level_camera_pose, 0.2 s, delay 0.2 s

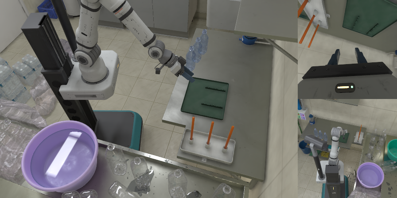R 139 886 839, 73 65 -21, 3 28 96, 49. Camera 1892, -6 78 63, 100 8 0
R535721460573565479503528596049

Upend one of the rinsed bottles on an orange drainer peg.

R542718485560579485453549573066
